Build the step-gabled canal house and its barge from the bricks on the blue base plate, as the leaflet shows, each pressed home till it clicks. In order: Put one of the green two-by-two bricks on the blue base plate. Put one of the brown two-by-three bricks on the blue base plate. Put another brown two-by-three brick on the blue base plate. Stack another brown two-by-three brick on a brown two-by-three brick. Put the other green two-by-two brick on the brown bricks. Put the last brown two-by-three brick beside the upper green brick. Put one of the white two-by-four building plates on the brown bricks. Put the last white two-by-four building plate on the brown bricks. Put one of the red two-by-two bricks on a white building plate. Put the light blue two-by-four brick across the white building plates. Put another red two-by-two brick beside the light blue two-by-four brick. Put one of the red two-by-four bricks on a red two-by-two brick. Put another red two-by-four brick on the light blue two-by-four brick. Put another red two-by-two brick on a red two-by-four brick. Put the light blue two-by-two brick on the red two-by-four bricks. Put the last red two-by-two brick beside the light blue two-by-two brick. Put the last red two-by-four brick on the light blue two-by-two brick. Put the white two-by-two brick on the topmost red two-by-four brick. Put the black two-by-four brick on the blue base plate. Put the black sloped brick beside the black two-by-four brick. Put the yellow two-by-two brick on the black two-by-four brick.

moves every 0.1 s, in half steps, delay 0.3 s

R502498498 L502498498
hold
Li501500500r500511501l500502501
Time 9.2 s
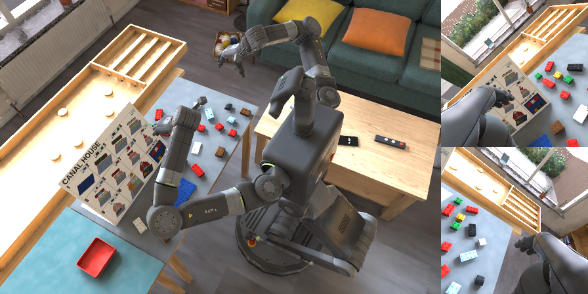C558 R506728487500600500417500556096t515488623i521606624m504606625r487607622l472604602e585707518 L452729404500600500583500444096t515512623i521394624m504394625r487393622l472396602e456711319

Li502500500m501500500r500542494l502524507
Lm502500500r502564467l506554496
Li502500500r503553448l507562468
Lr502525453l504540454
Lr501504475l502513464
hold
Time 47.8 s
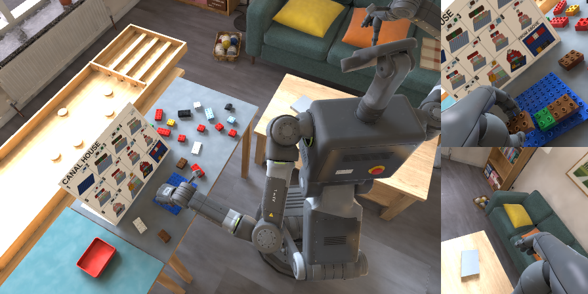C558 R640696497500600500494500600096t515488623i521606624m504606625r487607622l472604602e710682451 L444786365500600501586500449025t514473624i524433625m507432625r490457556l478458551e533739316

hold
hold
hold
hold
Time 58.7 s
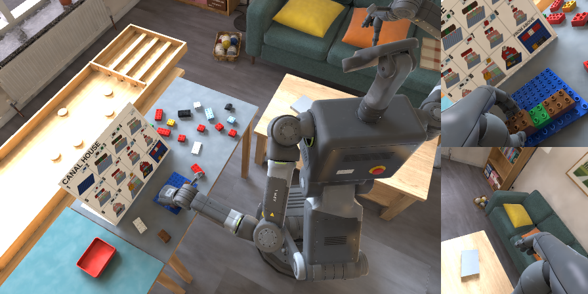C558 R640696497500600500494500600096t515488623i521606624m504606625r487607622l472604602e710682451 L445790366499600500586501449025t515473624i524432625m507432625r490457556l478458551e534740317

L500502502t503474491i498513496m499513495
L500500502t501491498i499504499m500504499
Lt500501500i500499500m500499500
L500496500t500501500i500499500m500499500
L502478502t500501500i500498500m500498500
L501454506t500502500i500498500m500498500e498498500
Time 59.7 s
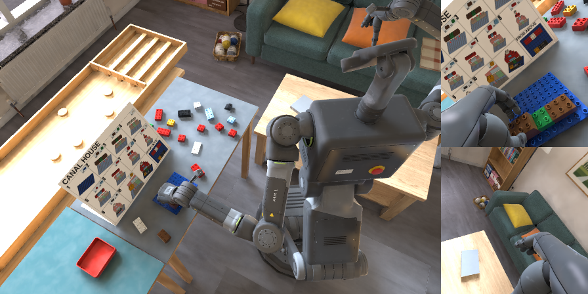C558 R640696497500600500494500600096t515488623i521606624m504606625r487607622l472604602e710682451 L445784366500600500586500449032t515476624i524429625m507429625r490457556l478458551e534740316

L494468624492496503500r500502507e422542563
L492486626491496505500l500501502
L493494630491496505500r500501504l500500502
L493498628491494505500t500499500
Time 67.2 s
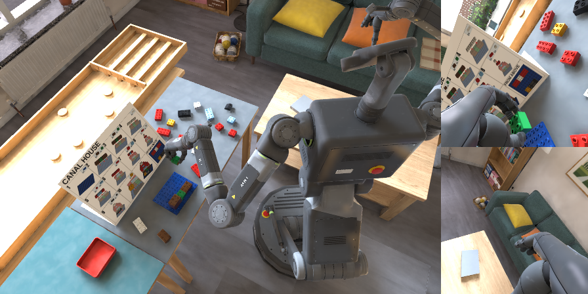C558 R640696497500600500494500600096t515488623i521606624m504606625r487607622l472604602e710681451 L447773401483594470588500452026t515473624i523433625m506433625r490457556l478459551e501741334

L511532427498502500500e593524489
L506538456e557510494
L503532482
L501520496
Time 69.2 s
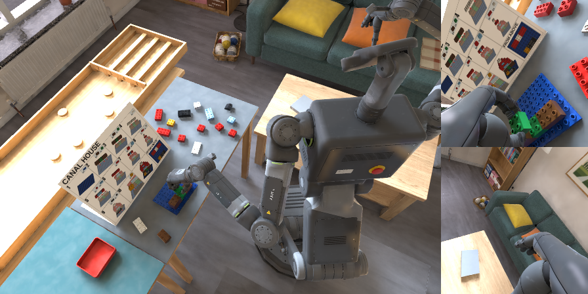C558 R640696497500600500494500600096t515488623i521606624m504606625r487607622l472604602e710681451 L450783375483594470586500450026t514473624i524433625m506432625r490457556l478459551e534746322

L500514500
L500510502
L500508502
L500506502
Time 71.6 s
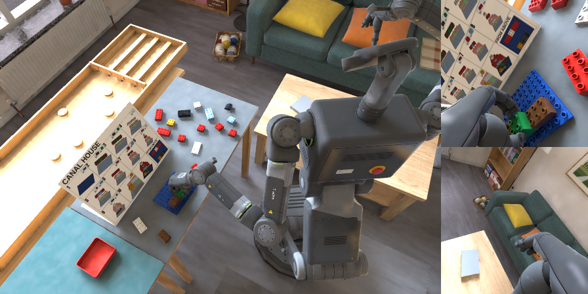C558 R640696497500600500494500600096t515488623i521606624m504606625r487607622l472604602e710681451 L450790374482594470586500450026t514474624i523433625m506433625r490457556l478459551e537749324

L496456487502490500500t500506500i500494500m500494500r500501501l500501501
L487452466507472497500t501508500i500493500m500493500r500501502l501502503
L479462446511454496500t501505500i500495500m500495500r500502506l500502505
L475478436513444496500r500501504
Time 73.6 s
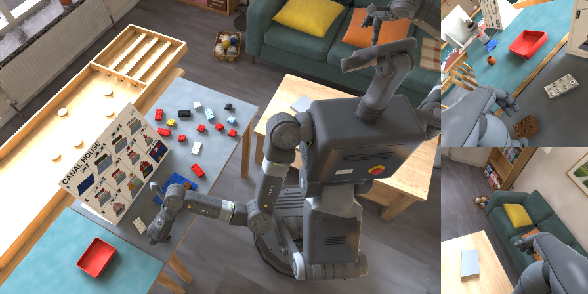C558 R640696497500600500494500600096t515488623i521606624m504606625r487607622l472604602e710682451 L436788331501600501567499575044t515483624i523424625m506424625r490460566l478461560e528759338

L502520500
L502526500
L500526502
L502522502
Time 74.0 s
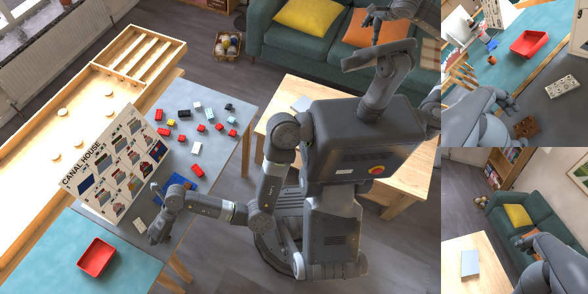C558 R640696497500600500494500600096t515488623i521606624m504606625r487607622l472604602e710682451 L436789331500600500566500575044t515483624i523424625m506424625r490460566l478461560e529760339

L502516502
L502506500
hold
hold
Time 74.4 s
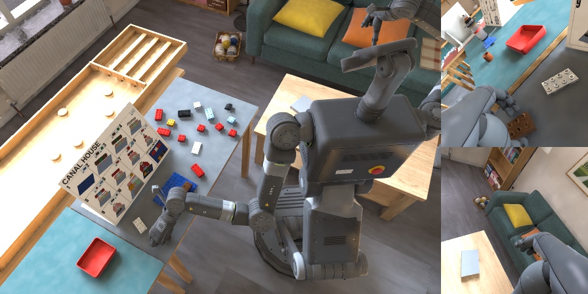C558 R640696497500600500494500600096t515488623i521606624m504606625r487607622l472604602e710682451 L436795331500600500566500575044t515483624i523424625m506424625r490460566l478461560e530761340

L500498502
Lt500497500i500502500m500503500
Lt500492500i500508500m500508500
L500500502t500489500i500511500m500512500
Lt500495500i500505500m500504500
Lt501491498i500503499m500504498r500500499l501500499
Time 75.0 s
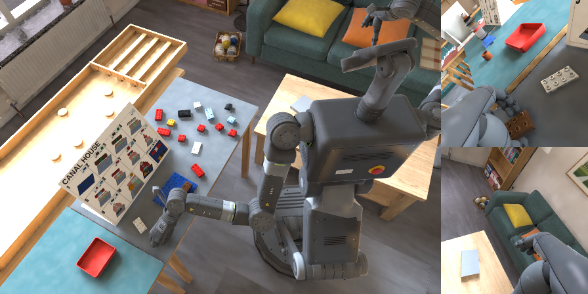C558 R640696497500600500494500600096t515488623i521606624m504606625r487607622l472604602e710682451 L436796331500600500566500575043t515482624i523424625m506424625r490460566l478461560e530761340

Lt503475492i499510497m499510496r500500497l501500497
L502496502t505462484i498518494m499518492
L503476505t505462483i498520493m499519492r500500497
L506452513500506500500t504462483i497522493m499521492r500500497l500500498
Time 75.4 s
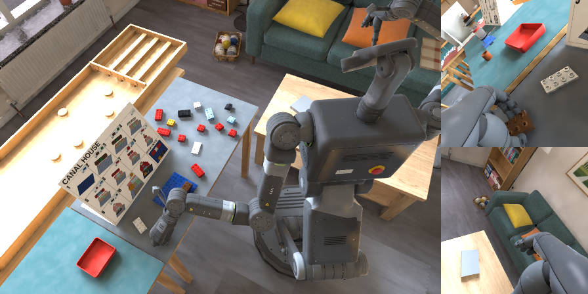C558 R640696497500600500494500600096t515488623i521606624m504606625r487607622l472604602e710682451 L436796331500600500566500575029t515475624i524431625m506431625r490460566l479461559e530761340

L511436534500522500500m499521491l501500498
L520434557500538500500r500500497l501499498
L526450572500552500500i498520493m500519492r500500497l500499498e524484471
L527468577500558500500t504464484i498519493m500518492l500500498e529482470
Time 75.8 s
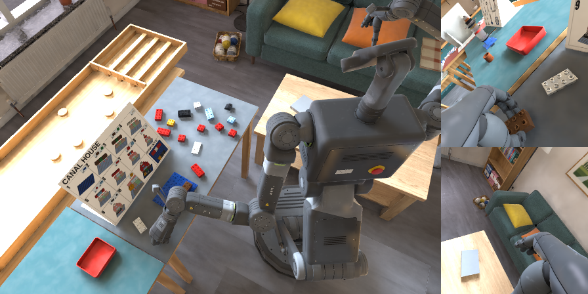C558 R640696497500600500494500600096t515488623i521606624m504606625r487607622l472604602e710682451 L437792332500600500567500574025t515472624i524432625m506432625r491460562l479461556e530761339

L528484575500560500500t504466486i498518494m499517493r499499497l500500498
L526492572500560500500t503468487i498517494m499516493l500499498
L526496572500562498500t503469488i498516495m499515494
L524498574500562498500t503470488i499515495r500499499l500499499
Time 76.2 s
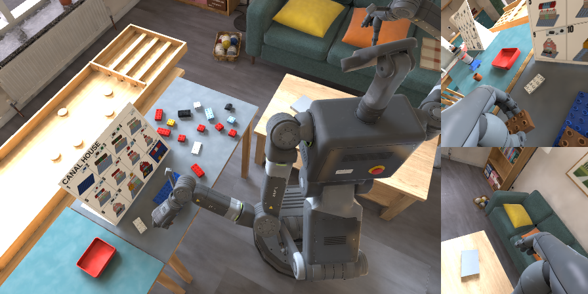C558 R640696497500600500494500600096t515488623i521606624m504606625r487607622l472604602e710682451 L441782345500600500588500548025t515473624i523433625m507433625r491460559l479460554e535758334

L524498572502562500500t503470489r500498499l500499499
L526498572502560500500t503471489
L527500577502560500500
L527500581502558500500
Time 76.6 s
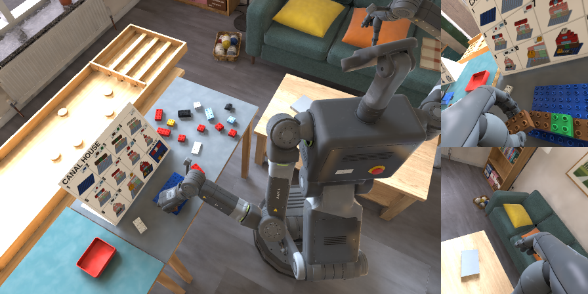C558 R640696497500600500494500600096t515488623i521606624m504606625r487607622l472604602e710682451 L446781359500600499600500507025t515473624i523433625m507433625r490459557l478459552e539755329

L524498572500550500500
L522500560500538500500
L513506536500520500500
L506512515502508498500
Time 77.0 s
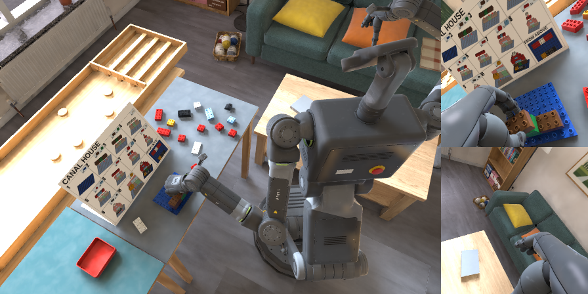C558 R640696497500600500494500600096t515488623i521606624m504606625r487607622l472604602e710682451 L452781375500600500594500465025t515473624i524433625m507433625r490457556l478458551e538751325

hold
hold
hold
hold
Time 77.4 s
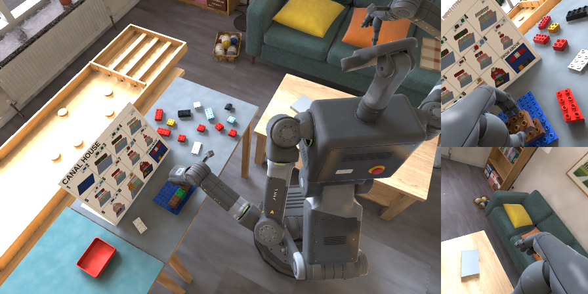C558 R640696497500600500494500600096t515488623i521606624m504606625r487607622l472604602e710682451 L455782383500600499586500449025t515473624i524433625m507433625r490457556l478458551e536750325

L502502500
L504504501
L504512501
L502518502
L500520502
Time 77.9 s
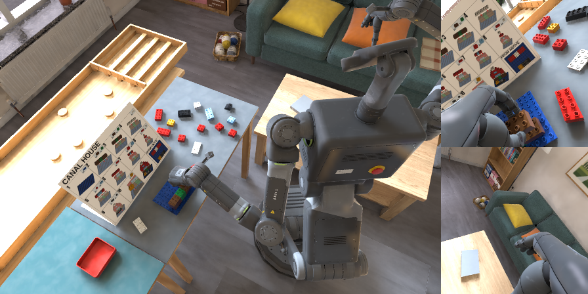C558 R640696497500600500494500600096t515488623i521606624m504606625r487607622l472604602e710682451 L455783382500600500586500449025t515473624i524433625m507433625r490457556l478458551e537750325

L498516500
L498512500
L500510502
L502510502
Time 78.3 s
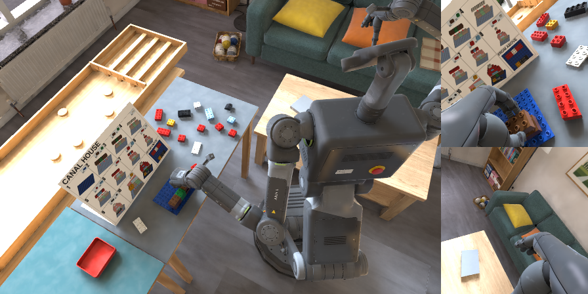C558 R640696497500600500494500600096t515488623i521606624m504606625r487607622l472604602e710682451 L455786382500600500586500449025t515473624i524433625m507433625r490457556l478458551e538751325

L502508502
hold
hold
L500508502t503470488
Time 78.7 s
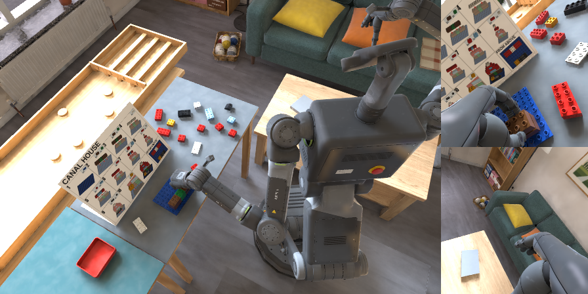C558 R640696497500600500494500600096t515488623i521606624m504606625r487607622l472604602e710682451 L455789382500600500586500449025t515473624i524433625m507433625r490457556l478458551e539751326

L500516502
L500522500
L500528500t505465486i497516495m499516494
Lt505461483i497519494m499518493
Lt505460482m499518492
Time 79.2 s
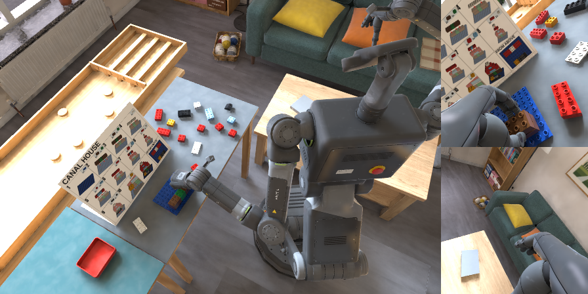C558 R640696497500600500494500600096t515488623i521606624m504606625r487607622l472604602e710682451 L455789382500600500586501449025t514474624i524433625m507433624r490457556l478458551e539752326

L498512500498500498500m499519492
L500504500t506460482
L500502500
Lt505461483m499518493
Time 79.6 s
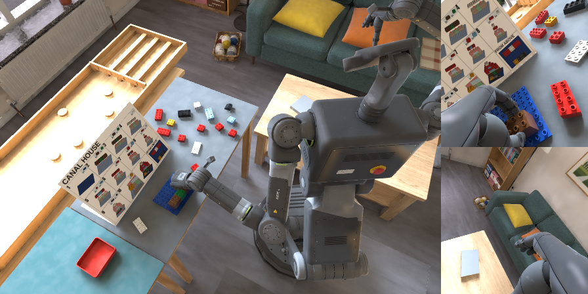C558 R641696497499600500494500600096t515488623i521606624m504606625r487607622l472604602e710682451 L455790382499600500586501448025t514473623i523433625m507433624r490457556l478458551e539752327

L500504500t505463484i498517494m499517493
Lt505465485
Lt503473491i499512496m499512495
L500502500t501491498i499504499m499504499
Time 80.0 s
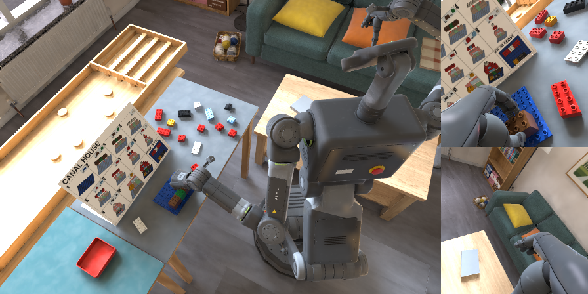C558 R640696497500600500494500600096t515488623i521606624m504606625r487607622l472604602e710682451 L455790382500600500586500448025t514474624i523433625m507433624r490457556l478458551e539752326

L500500500t500501500i500499500m500499500
Lt500501500m500499500
L500498500t500502500i500499500m500499500
L500482500t500502500i500498500m500498500
L500464502t500506500i500494500m500495500r500501501l500501501
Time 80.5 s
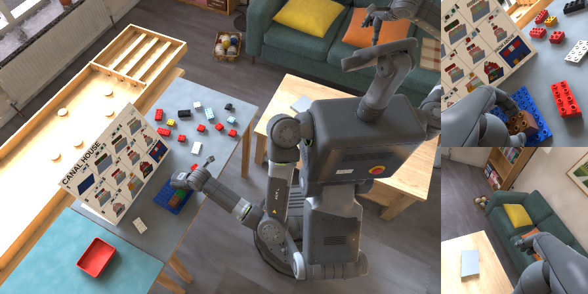C558 R640696497500600500494500600096t515488623i521606624m504606625r487607622l472604602e710682451 L455790382500600500586500448029t514475624i524432625m507432625r490457556l478458551e539752326

L499448504t500507500i500492500m500492500r500503503l500500503
L500446502t500505500i500495500m500495500r500502506l500501503
L500462502r500501504l501502506
Lr500500503
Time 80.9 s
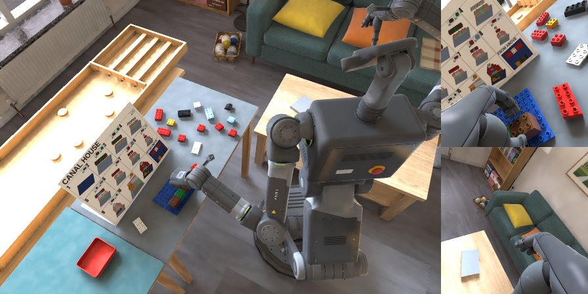C558 R640696497500600500494500600096t515488623i521606624m504606625r487607622l472604602e710682451 L455786382500600500586500448036t514479624i524428625m507428625r490458556l478459551e538751325

Lm499500500r500500502l500500503
Lr500500502l500500502
Lr500500502
Lt500503501i499496501m500504498
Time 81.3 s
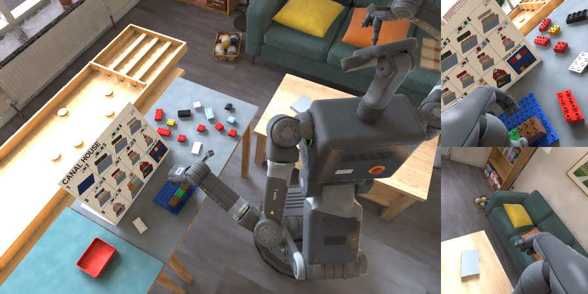C558 R640696497500600500494500600096t515488623i521606624m504606625r487607622l472604602e710682451 L455779382500600500586500449044t514483624i524424625m507424625r490460562l479461557e536748323

Lt500512502i497486502m499520487r500500502
Lt501522501i495480501m499528471
Lt501525499i495476498m500527456r500500502l501500501
Lt501518497i494483497m501512465
Lm501504482
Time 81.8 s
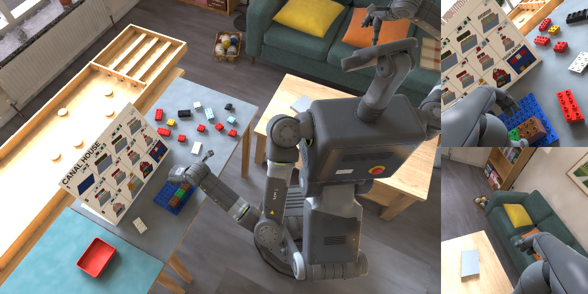C558 R640696497500600500494500600096t515488623i521606624m504606625r487607622l472604602e710682451 L455779382500600500586500448047t514487625i523419626m506430622r490460564l478461559e536748323

Lm501501494
Lm500501496
hold
hold
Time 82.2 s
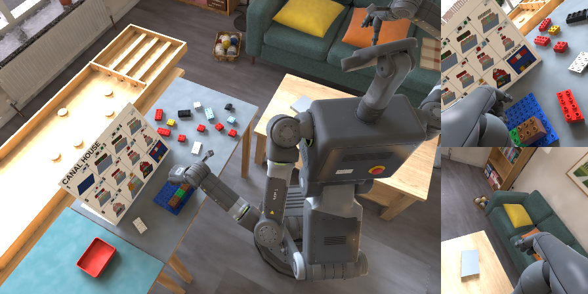C558 R640696497500600500494500600096t515488623i521606624m504606625r487607622l472604602e710682451 L455779382500600500586500448071t515511623i516395624m506455578r490460566l479461560e536748323

hold
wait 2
L503498523500496500500t500492502i500503501
L507498548500494500500t500486501i500508501
L511500578500490500500t500485500i500512501
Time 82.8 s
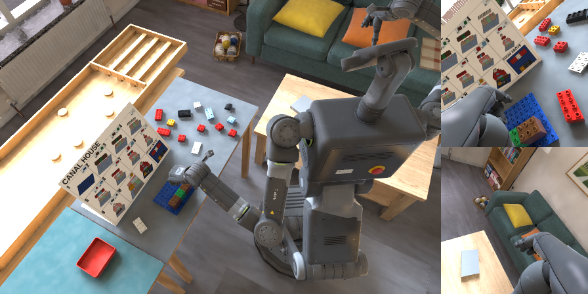C558 R640696497500600500494500600096t515488623i521606624m504606625r487607622l472604602e710682451 L455779382500600500586500448071t515512623i515396624m506456574r490460566l479461560e536748323

L514502597500484500500t500488495i500510500
L516506611500480500500t500489489
L517508620500478500500t501488484i500507491
L519514622498478500500t500490487i500511484
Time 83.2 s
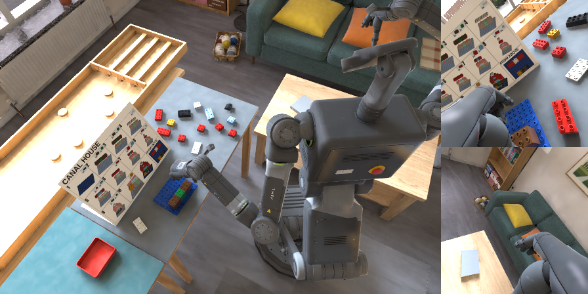C558 R640696497500600500494500600096t515488623i521606624m504606625r487607622l472604602e710682451 L456780388500600500587500451058t515502624i515402626m506456574r490460566l479461560e533753328

L519520620498478500500t500495492i501511483
L516532610500480500500t499498498i500506495
L513542593500484502500t501489497i501508499m500500498r500500498l500500498
L511548562t500499499i500502498m501500500r500499500l500501500
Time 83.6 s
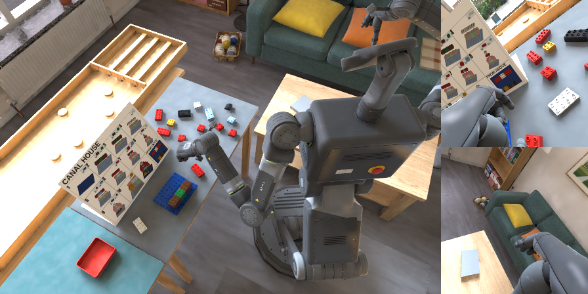C558 R640696498500600500494500600096t515488623i521606624m504606625r487607622l472604602e710682451 L460782414500600500594500466033t516485609i515417618m506456574r490460566l479461560e525763347

L507544533500496500500t501494498i501504496m500500499r500500499l500500499
L504530513t501492498i502510494m500500497r500500498l500500498
Lt500503501i500498499m500500501r500500501l500500501
Ll500500501
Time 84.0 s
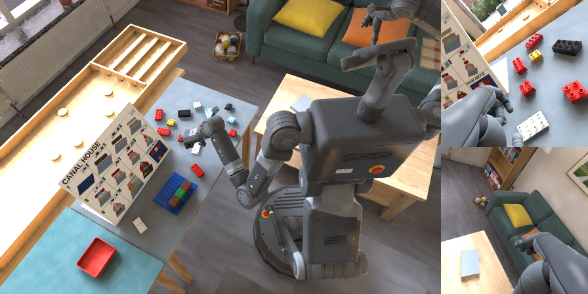C558 R640696498500600500494500600096t515488623i521606624m504606625r487607622l472604602e710682451 L463790433500600499597500477021t516477606i516427610m506456573r490460565l479461559e524770364

hold
hold
hold
hold
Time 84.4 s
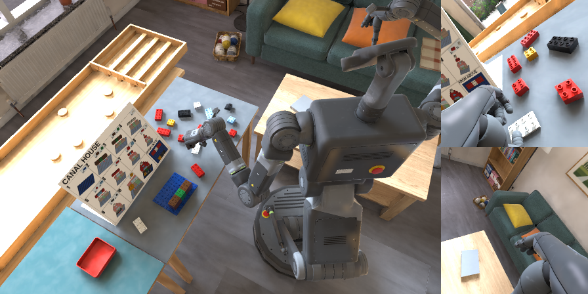C558 R640696498500600500494500600096t515488623i521606624m504606625r487607622l472604602e710682451 L463794435500600499597500478021t517478606i517427607m506457574r490460565l479461559e525770365

L500498498
hold
hold
hold
L498512502
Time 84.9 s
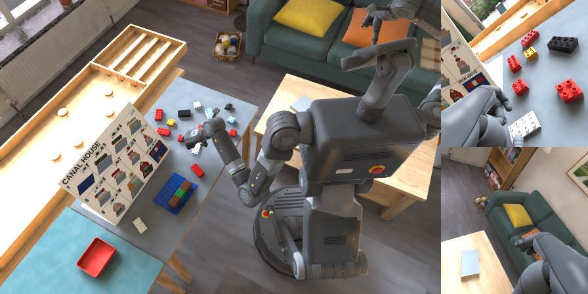C558 R640696498500600500494500600096t515488623i521606624m504606625r487607622l472604602e710682451 L463794435500600500597500478026t516482607i516424607m507456574r490460566l479461559e526770365

L498526502
L500536500
L500534500e498496486
L500528500e487492480
L498518500e484492484
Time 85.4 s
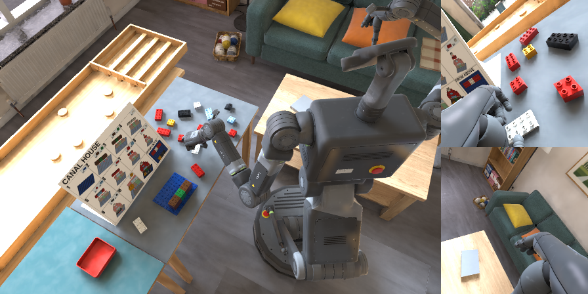C558 R640696498500600500494500600096t515488623i521606624m504606625r487607622l472604602e710682451 L463797435500600500597500477026t516482607i516424607m507456574r490460566l479461559e526770365

L500510500e493496491
Le499498496
Lt500501500
hold
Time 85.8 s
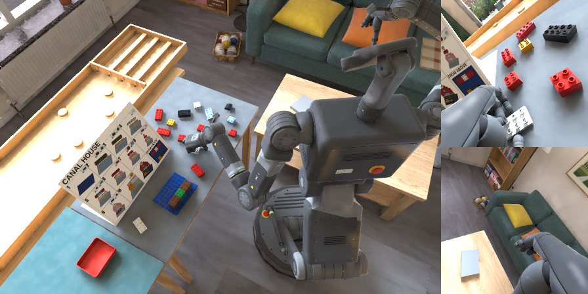C558 R640696498500600500494500600096t515488623i521606624m504606625r487607622l472604602e710682451 L463802435500600500597500477026t516482606i516425607m507456574r490460566l479461559e525769362

Lt500497500i500502501
Lt500496500i500504501
hold
L502504500t501497500i501504501
Li501504501
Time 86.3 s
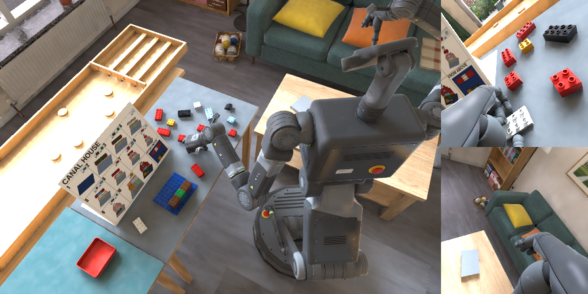C558 R640696498500600500494500600096t515488623i521606624m504606625r487607622l472604602e710682451 L463802435500600500597500478025t516481606i516425607m507456574r490460566l479461559e524769361

Li501504501
Lt500498500i500504500
Lt500497500i500504500
Lt500497500i500504500
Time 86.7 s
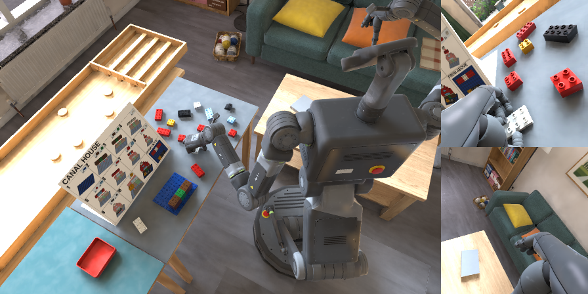C558 R640696498500600500494500600096t515488623i521606624m504606625r487607622l472604602e710682451 L462802435499600500597500478019t517477606i517430607m507456574r490460566l479461559e525769361

Lt500501500i500500501
Lt500498500i500502500m500500498r500500498l500500499
Lt500498499m500500497r500500497l501500497
Lt500496499i500503499
Li501504499m500500497r500500497
Lt501497499m500500497r500500497l500500498
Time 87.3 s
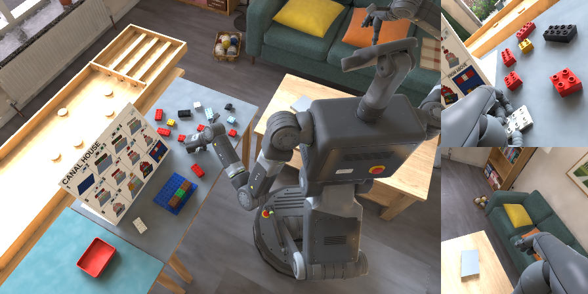C558 R640696498500600500494500600096t515488623i521606624m504606625r487607622l472604602e710682451 L463802435500600500597500478017t517476606i517433607m507456574r490460566l479461559e525769361

Lm500500497l500500498
Lm500500497r500500497l500500498
L500502500m500500497r500500497l500499498
L500496500
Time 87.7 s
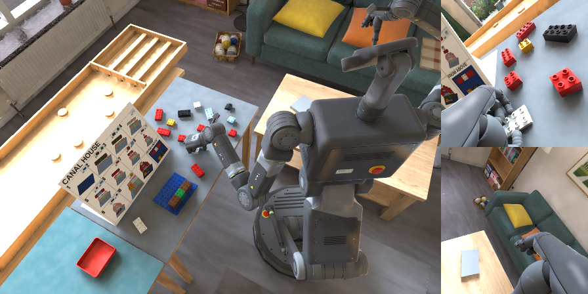C558 R640696498500600500494500600096t515488623i521606624m504606625r487607622l472604602e710682451 L463803435500600500597500478016t517475606i517432607m507456570r490460562l479461556e525769361

L500488502m500500497r499499498l500499498
L500480502
L500474500
L497466490t499497499m500499499r500498499l500499499
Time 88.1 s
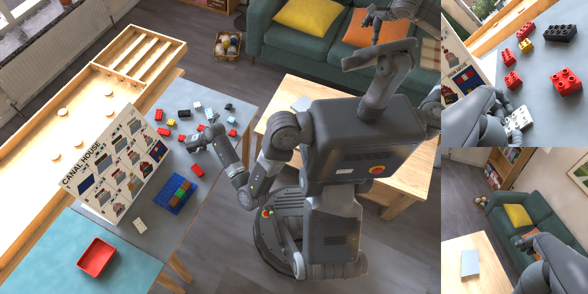C558 R640696498500600500494500600096t515488623i521606624m504606625r487607622l472604602e710682451 L463802435500600500597500477015t517475606i518432607m507456567r491460559l479460554e525769361

L494456473500502500500
L486456443500506500500
L478458416500510500500
L473466393500514500500e504458402
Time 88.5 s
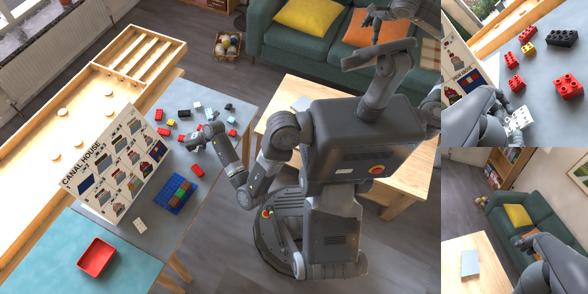C558 R640696498500600500494500600096t515488623i521606624m504606625r487607622l472604602e710682451 L462797434500600500597500478015t517475606i518432607m507456564r490459558l478459552e523769361

L471474381500516500500e512446391
L471482379500518500500
L471486379500518500500
L469490378500518500500
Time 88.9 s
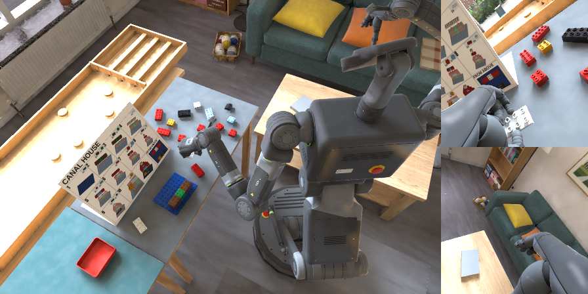C558 R640696498500600500494500600096t515488623i521606624m504606625r487607622l472604602e710682451 L458789418500600500596500471016t517475607i518432607m507455564r490457557l478459552e523763347

L469492380500518500500
L471494383500516500500
L475496393500514500500
L478496414500510500500e520468473
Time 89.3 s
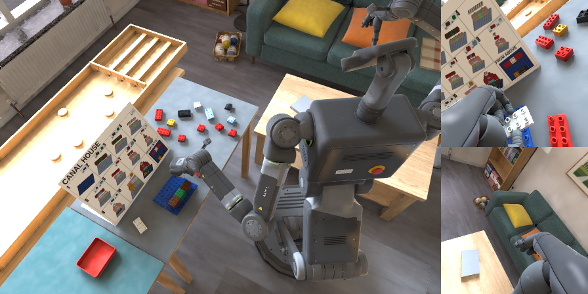C558 R640696497500600500494500600096t515488623i521606624m504606625r487607622l472604602e710682451 L452786393500600500591500459016t517475607i518432607m507455564r490457557l478459552e528750327

L485498439500506500500e519496493
L492506469e514510504
L499512490
L502510502
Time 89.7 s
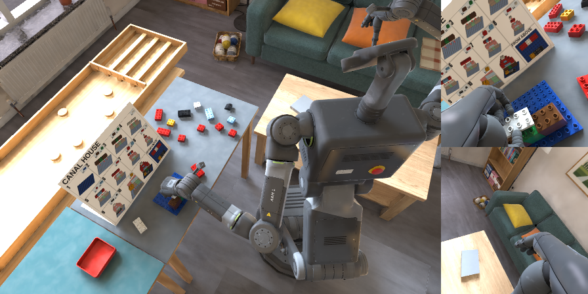C558 R640696497500600500494500600096t515488623i521606624m504606625r487607622l472604602e710682451 L446785371500600500586500450016t517475607i518432607m507455564r490457557l478459552e532738316

hold
hold
hold
L500490500511502494500
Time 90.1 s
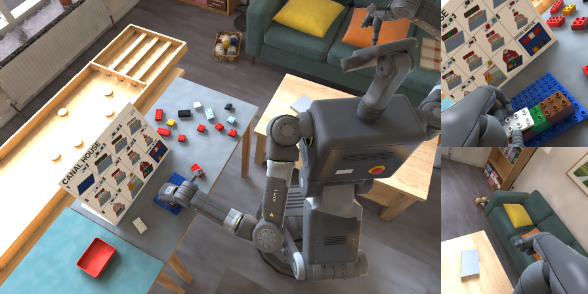C558 R640696498500600500494500600096t515488623i521606624m504606625r487607622l472604602e710682451 L446787367500600500586500449016t517475607i518432607m507455564r490457557l478459552e534740317

L498484498524502487500e498504502
L497486495533500485500e500520514
L500494498533500483500e500522516
L500502498520502489500
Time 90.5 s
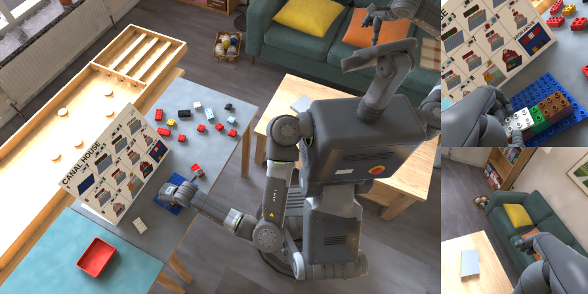C558 R640696497500600500494500600096t515488623i521606624m504606625r487607622l472604602e710682451 L446787367502600503586500449016t517475607i518432607m507455564r490457557l478459552e534739316

L500508500
L502508502502500500500
hold
hold
